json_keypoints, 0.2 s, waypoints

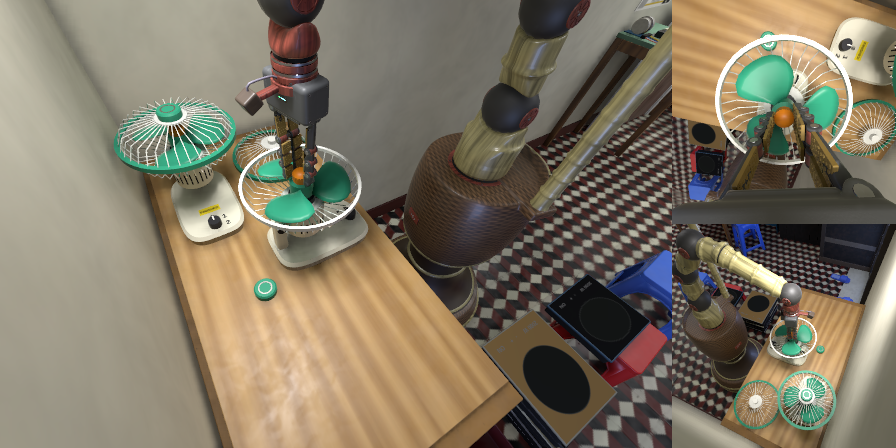R 603 118 237, -1 -1 -100, 50 -87 0, 29. Camera 690 545 614, -23 -59 -78, -95 30 5
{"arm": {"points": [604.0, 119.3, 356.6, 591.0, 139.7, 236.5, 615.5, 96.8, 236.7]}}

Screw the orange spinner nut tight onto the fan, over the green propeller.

{"arm": {"points": [603.3, 119.4, 356.6, 588.3, 147.0, 236.5, 616.9, 90.4, 236.7]}}
